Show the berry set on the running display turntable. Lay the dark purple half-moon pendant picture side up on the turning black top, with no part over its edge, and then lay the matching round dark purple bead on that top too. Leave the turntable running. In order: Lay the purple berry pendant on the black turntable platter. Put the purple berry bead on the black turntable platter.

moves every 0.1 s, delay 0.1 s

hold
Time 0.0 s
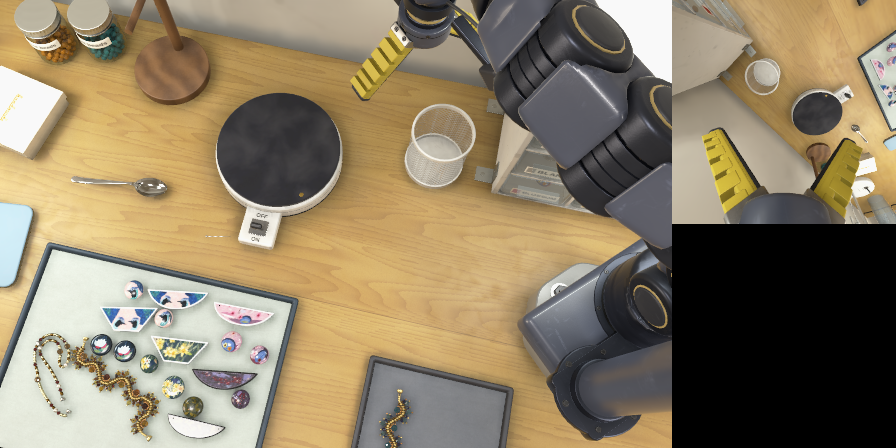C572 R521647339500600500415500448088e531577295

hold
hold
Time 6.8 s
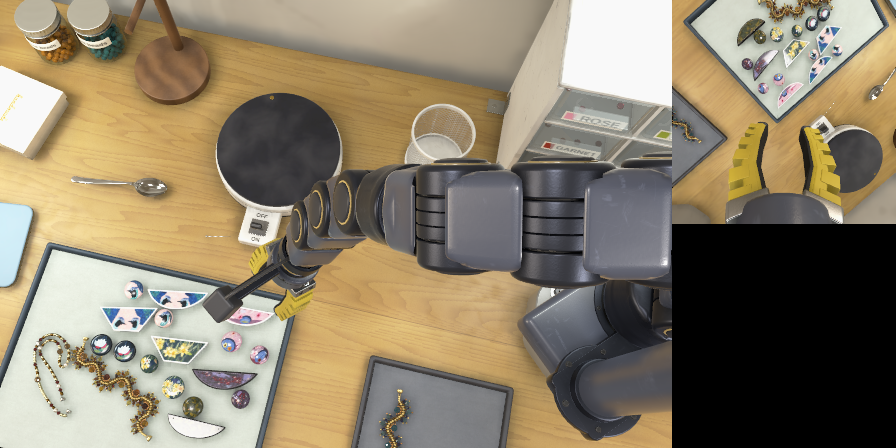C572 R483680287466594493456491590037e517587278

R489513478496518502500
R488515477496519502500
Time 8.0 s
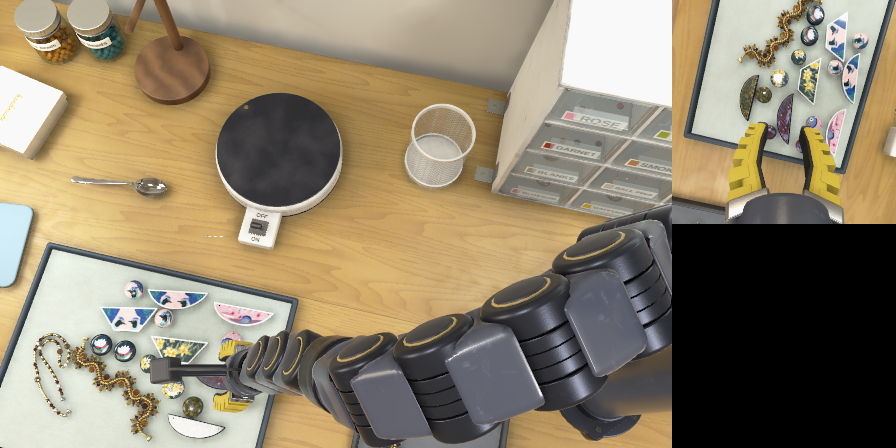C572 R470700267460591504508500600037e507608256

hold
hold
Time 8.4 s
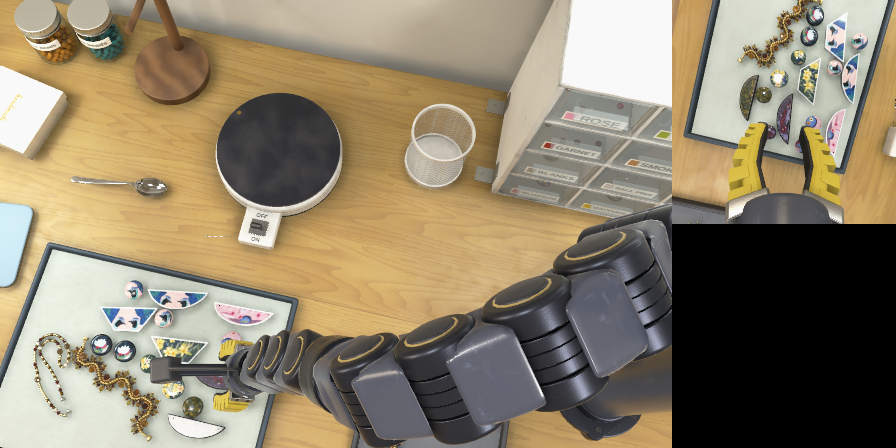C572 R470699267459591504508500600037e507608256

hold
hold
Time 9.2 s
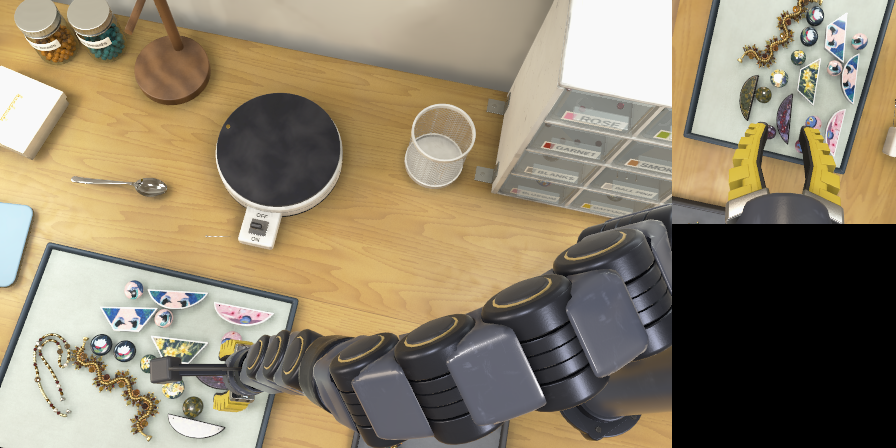C572 R470699267459591504508500600037e507608256

hold
hold
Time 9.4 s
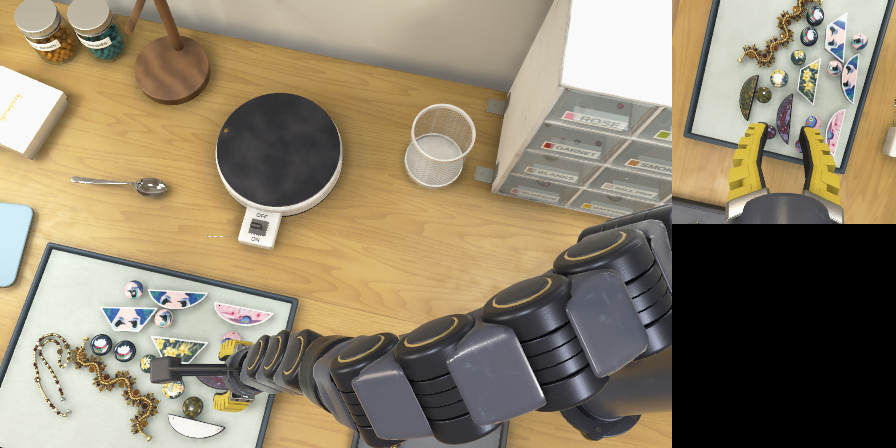C572 R470699267459591504508500600037e507608256

hold
hold
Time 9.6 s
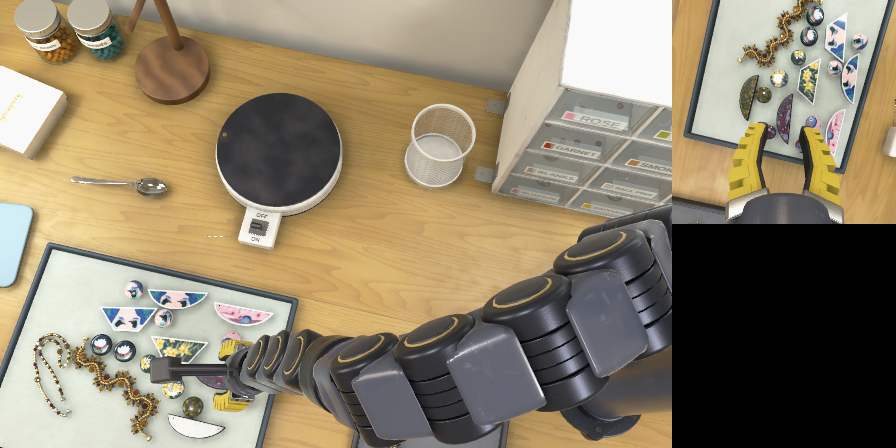C572 R470699267459591504508500600037e507608256

R498507500500500500494
R496515501
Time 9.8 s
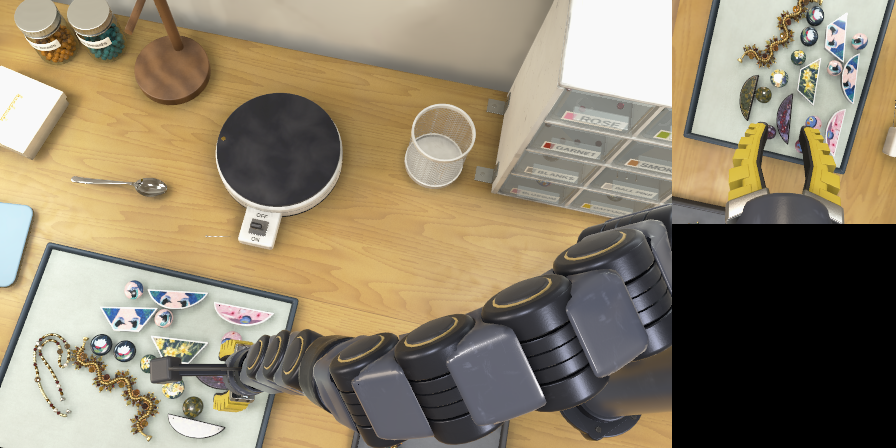C572 R470700267459591504508500600036e507608256

R493521502
R491523501
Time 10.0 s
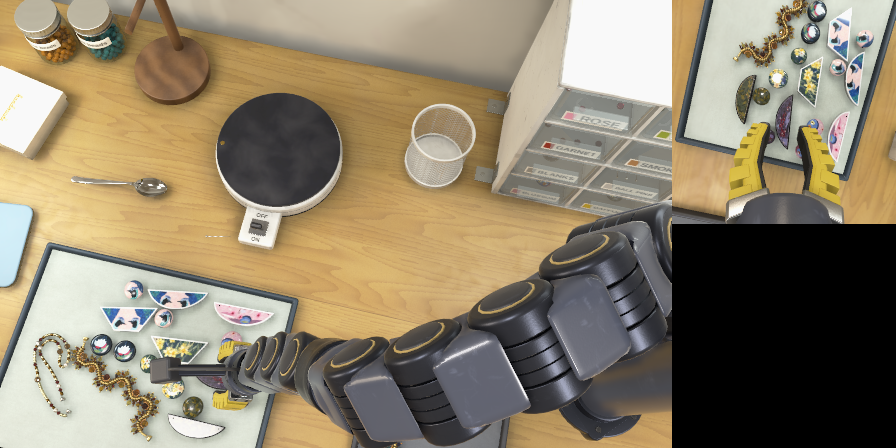C572 R468704267460591504508500600032e506611256

R493519501
R495512501
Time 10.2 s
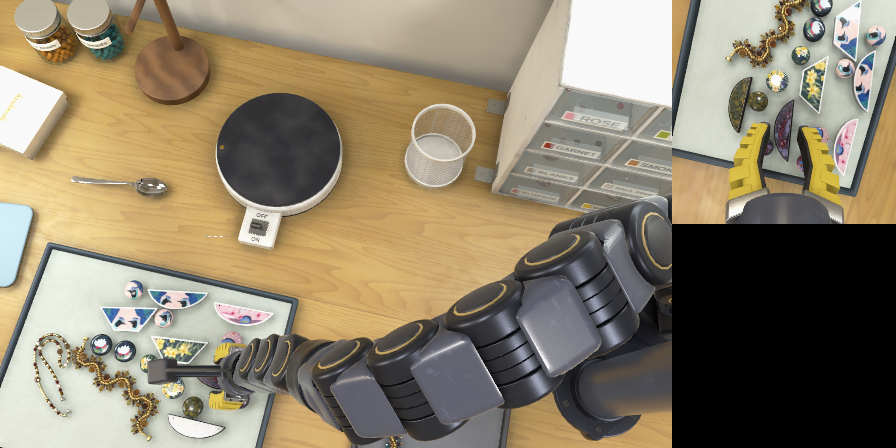C572 R467709267460591503508500600032e504616256

R497507500
R498505499
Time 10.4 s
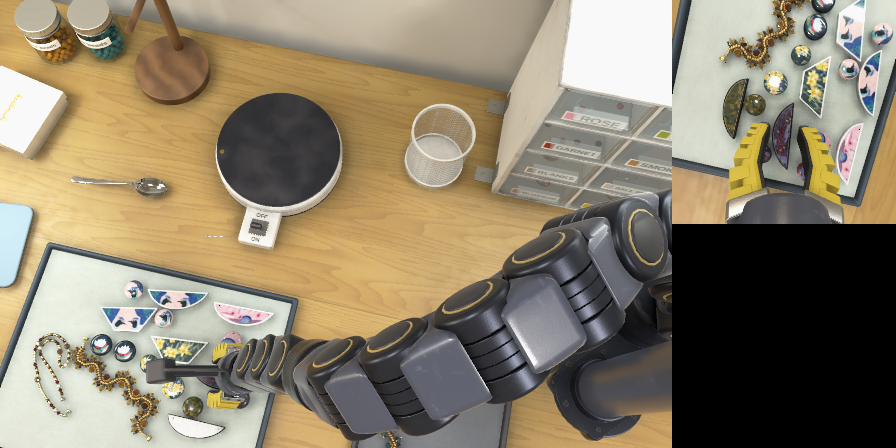C572 R466711267460591503508500600032e503619257

hold
hold
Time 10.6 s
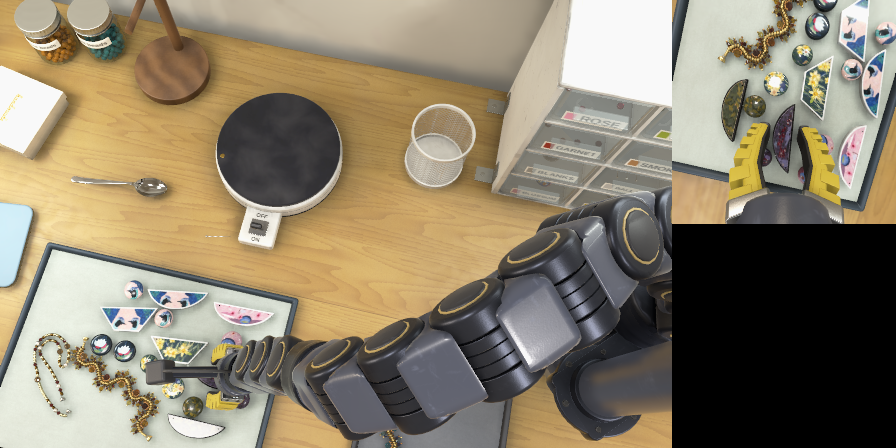C572 R465712267460591503508500600032e503620257

R500500500500500500485
hold
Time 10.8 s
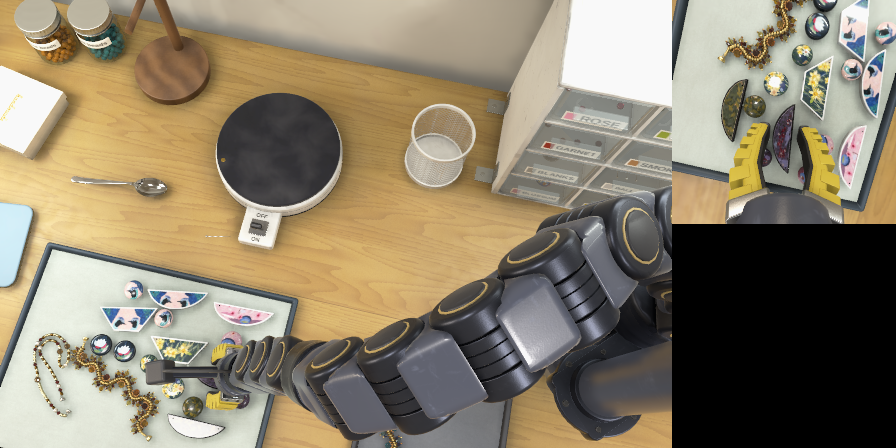C572 R465712267460591503508500600032e503620257

hold
hold
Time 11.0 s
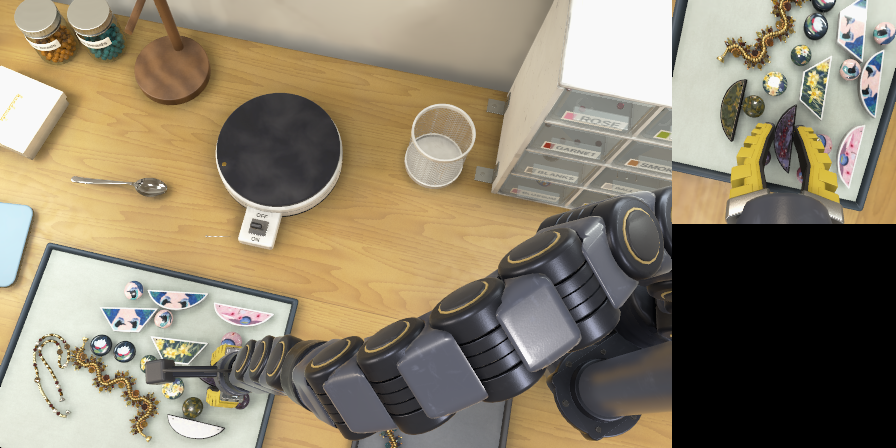C572 R465712267460591504508500600022e503620257

hold
R500501500500500500496
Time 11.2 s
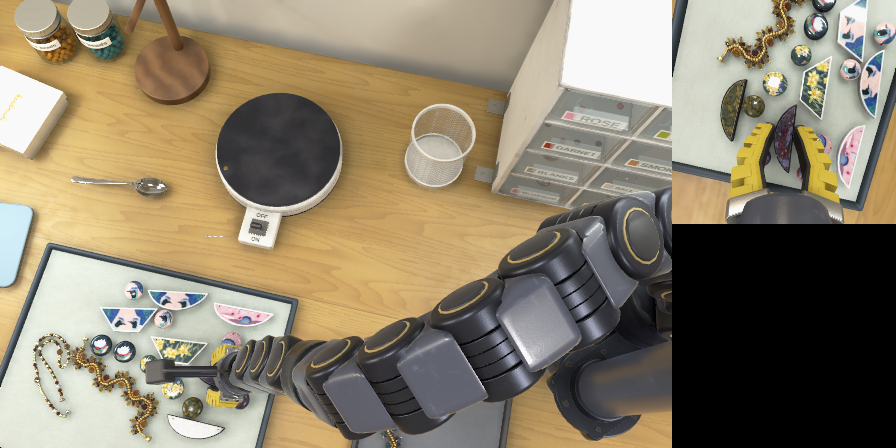C572 R465712267460591504508500600022e503620257

hold
hold
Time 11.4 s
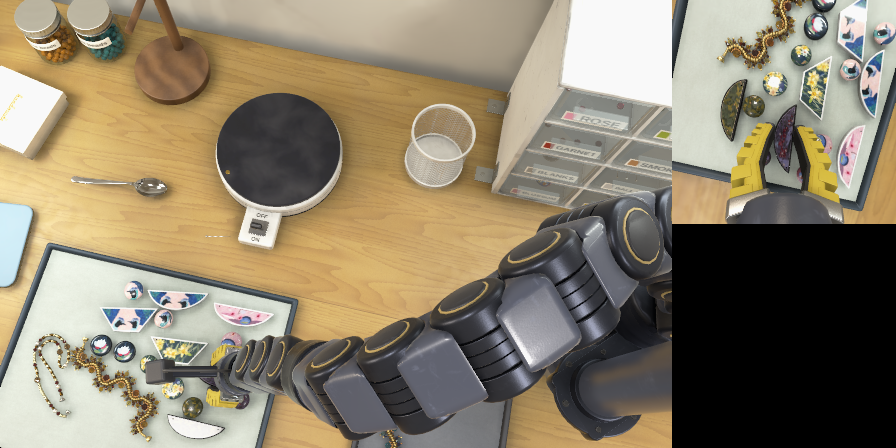C572 R465712267459591504508500600022e503620257

R500500500
R500497500
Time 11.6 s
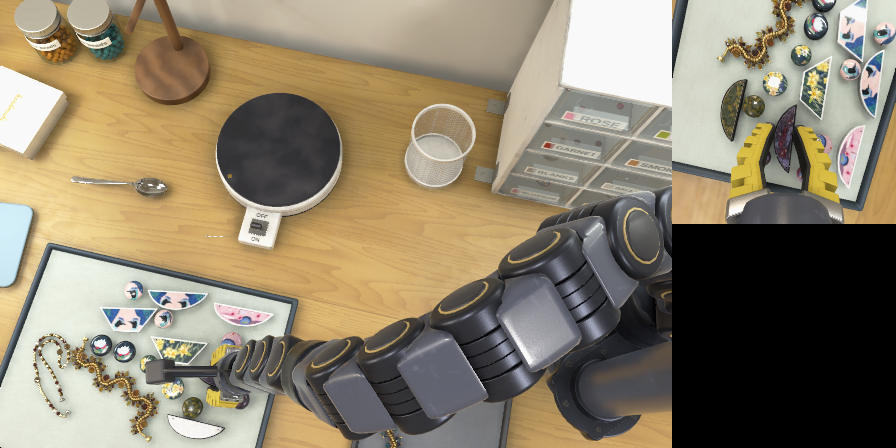C572 R465712267459591504508500600022e503620257

R500491501
R500484503
